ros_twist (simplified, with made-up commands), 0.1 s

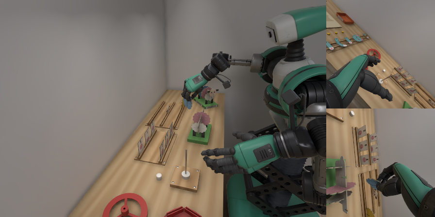R 497 39 191, 24 -44 -86, 81 58 -7, 0, tips 15 42 123, 21 56 122, 4 55 121, -10 40 66, -21 39 60. L 366 444 236, 57 -69 -45, -69 -70 20, 96, tips 15 12 123, 21 -106 124, 4 -106 125, -13 -107 122, -28 -104 102. Base. Camera 414 872 561, 23 -86 -45, -97 -24 -4

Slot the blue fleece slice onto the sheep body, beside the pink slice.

right_twist: {linear: {x: -0.084, y: 0.037, z: 0.071}, angular: {x: 0.00, y: -0.03, z: 0.69}}
right_gripper: {position: 0.000}
right_thumb: {thumb_x: 0.000, thumb_y: 0.000, thumb_z: 0.000}
right_index: {index_x: 0.000, index_y: 0.000, index_z: 0.000}
right_middle: {middle_x: 0.000, middle_y: 0.000, middle_z: 0.000}
right_ring: {ring_x: 0.000, ring_y: 0.000, ring_z: 0.000}
right_little: {little_x: 0.000, little_y: 0.000, little_z: 0.000}
left_twist: {linear: {x: 0.000, y: 0.000, z: 0.000}, angular: {x: 0.00, y: 0.00, z: 0.00}}
left_gripper: {position: 0.096}
left_thumb: {thumb_x: 0.000, thumb_y: 0.000, thumb_z: 0.000}
left_index: {index_x: 0.000, index_y: 0.000, index_z: 0.000}
left_middle: {middle_x: 0.000, middle_y: 0.000, middle_z: 0.000}
left_ring: {ring_x: 0.000, ring_y: 0.000, ring_z: 0.000}
left_little: {little_x: 0.000, little_y: 0.000, little_z: 0.000}
cmd_vel: {linear: {x: 0.000, y: 0.000}, angular: {z: 0.00}}
